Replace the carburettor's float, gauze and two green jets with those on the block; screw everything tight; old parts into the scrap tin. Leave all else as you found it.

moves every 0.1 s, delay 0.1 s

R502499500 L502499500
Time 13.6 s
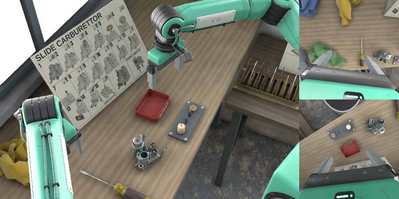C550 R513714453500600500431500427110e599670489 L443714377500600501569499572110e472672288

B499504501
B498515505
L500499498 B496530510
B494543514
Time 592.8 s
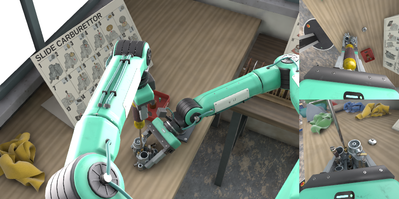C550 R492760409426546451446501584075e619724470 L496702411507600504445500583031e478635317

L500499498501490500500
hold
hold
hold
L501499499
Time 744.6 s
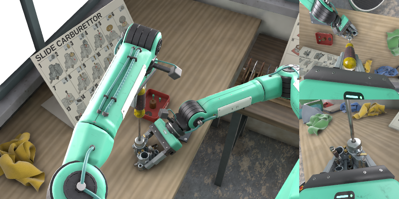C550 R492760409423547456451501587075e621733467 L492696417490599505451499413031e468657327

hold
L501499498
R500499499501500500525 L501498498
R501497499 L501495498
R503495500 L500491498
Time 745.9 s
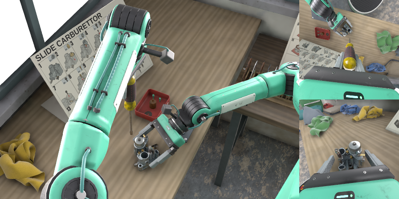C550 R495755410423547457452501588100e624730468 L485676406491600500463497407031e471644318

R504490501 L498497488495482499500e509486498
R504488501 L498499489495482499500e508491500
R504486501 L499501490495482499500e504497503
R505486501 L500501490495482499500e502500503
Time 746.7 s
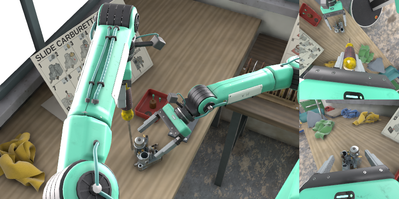C550 R499743413423547457452501588100e629724470 L484676399500598482516482403031e474639317

R504481500 L500502491495483499500
R503481500 L500502491495482499500
R502481500 L501502491495482499500
R501481499 L501501491495482499500e500500500
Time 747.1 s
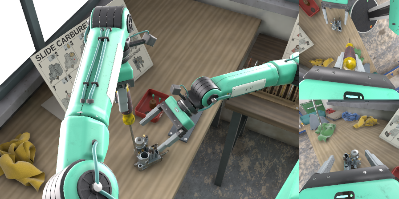C550 R501736414423547457452501588100e629721471 L484678395507597475540475412031e474640317

R500480499 L501501492495482498500e500499499
R501480499 L501501492496482498500e498501499
R500480498 L501502492496482498500e496503497
R500480498 L501502492496482497500e496503496
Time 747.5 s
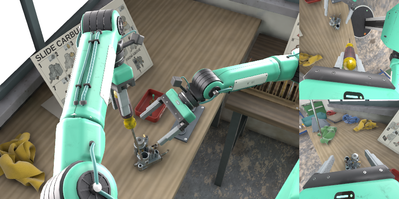C550 R501727414423547457452501588100e628717471 L485679392517594472561467428031e473639315

R500480497501499500500 L501502493497482497500
R499481496501498499500 L502501493497482497500
R499481495501497499500 L502501493498482496500
R499481494501497499500 L501502493498482496500
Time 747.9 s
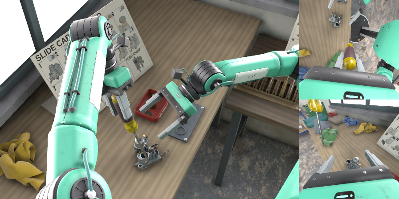C550 R501719413424548456450500587100e625715472 L485680390529592473577461449031e470640311

R498482493502496498500 L501502493499482496500
R498482492502496497500 L501502494499482496500
R498483491503495497500 L501501494500482495500
R498485491503495497500e483489501 L501501494500482495500
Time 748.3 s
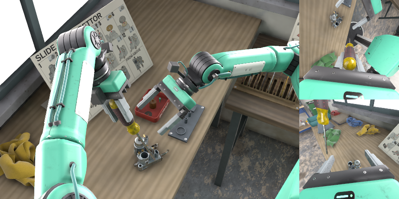C550 R500712411428552453445500584100e619711473 L485681388541589481585455472031e466641304

R498485491503495497500 L501501494501482495500
R498486491502495497500 L501501495501483495500e484515481
R498486491502495497500 L501501495501483494500e479525482
R497486491503495497500 L500502495501482494500e479528481
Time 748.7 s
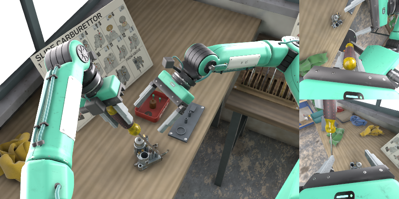C550 R499706407435557450439500579100e613707473 L486682386551586494586449495031e460647295

R498486491503494498500 L500502495501482495500e481527481
R499486491502494498500 L501501495501482495500e483527482
R499486491502495497500 L501500496501482495500e486524481
R498487492503495497500 L500501496501482495500e491515479
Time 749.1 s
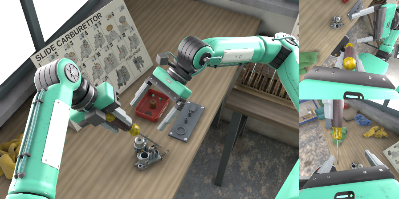C550 R498700404441561447432499574100e605703472 L486683385557582510580442517031e453657286

R498487491503495497500 L500501496501483494500e495506477
R499487492503495497500 L500501496501483494500e496506477
R499487492502495497500 L499501496501482495500e493515478
R499489493502496498500 L499502496501482495500e493517478
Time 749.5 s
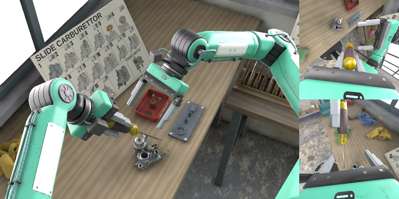C550 R497695401448566445427500568100e598698471 L486684383559576527567436536031e450661276

R499490494502497498500 L500503497501482495500
R499491494502497498500 L502504498501483495500
R500491495502497499500 L506510503501484496500
R500492496501497499500 L509516509501486496500
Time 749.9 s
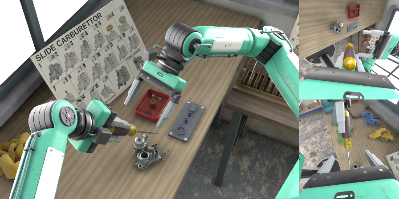C550 R496691398453569445423500564100e594695470 L485686383555572543551431551031e450664267

R500494497501497499500 L511518513501492498500
R500495498501498499500 L510517513e499501511
L508510508
R501498498
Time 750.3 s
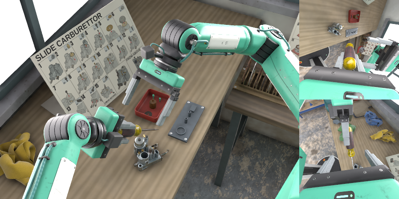C550 R496689397457570444421500562100e591693469 L489694388552570549543429556031e449664269

L501499499500500500500
hold
R500501499500500500460
R496507495500500500460
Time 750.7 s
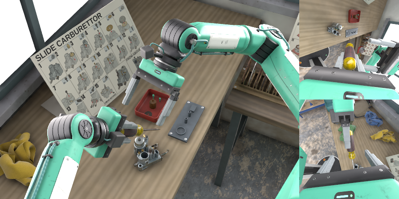C550 R496688397456570444421500562100e591693469 L490694388552570549543429556031e449665270

R491513490499501500460
R489515488
R489515488
R490516488500501500500
